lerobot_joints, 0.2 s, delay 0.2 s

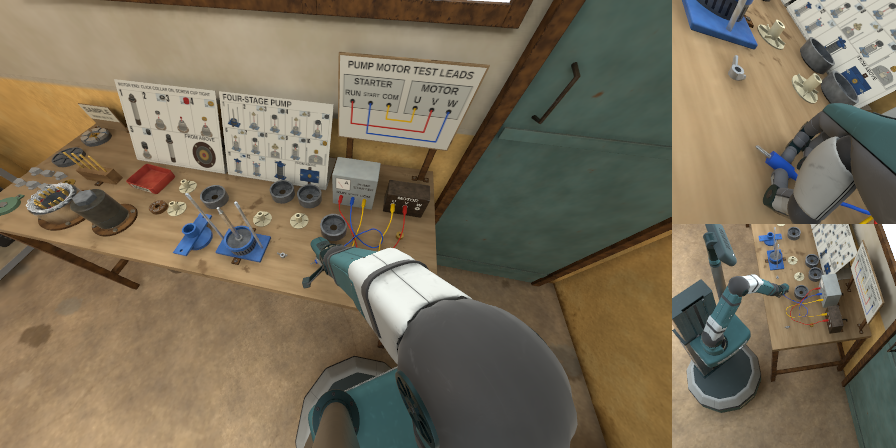R joints -92 31 116 -4 -1, 24 543 -4, 1 0 -100, -5 100 0, 2, tips 18 34 106, 18 58 107, 6 43 68. Torso joints 528. Base. Head 70 56. Camera -36 240 667, 19 52 -83, 94 -34 0
{"j1.pos": -92.2, "j2.pos": 31.1, "j3.pos": 116.0, "j4.pos": -4.0, "j5.pos": -0.5, "grip.pos": 2, "thumb_x.pos": 18.1, "thumb_y.pos": 33.7, "thumb_z.pos": 106.0, "index_x.pos": 18.4, "index_y.pos": 57.8, "index_z.pos": 107.5, "middle_x.pos": 6.2, "middle_y.pos": 43.5, "middle_z.pos": 68.4, "t1.pos": 528.0, "forward.pos": 0.0, "left.pos": 0.0, "turn_left.pos": 0.0, "pan.pos": 70.0, "tilt.pos": 56.2}

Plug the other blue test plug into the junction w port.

{"j1.pos": -91.2, "j2.pos": 31.0, "j3.pos": 119.6, "j4.pos": -10.3, "j5.pos": 23.5, "grip.pos": 0, "thumb_x.pos": 17.1, "thumb_y.pos": 34.7, "thumb_z.pos": 104.9, "index_x.pos": 19.3, "index_y.pos": 54.9, "index_z.pos": 106.1, "middle_x.pos": 6.2, "middle_y.pos": 44.5, "middle_z.pos": 66.0, "t1.pos": 528.0, "forward.pos": 0.0, "left.pos": 0.0, "turn_left.pos": 0.0, "pan.pos": 70.0, "tilt.pos": 56.2}
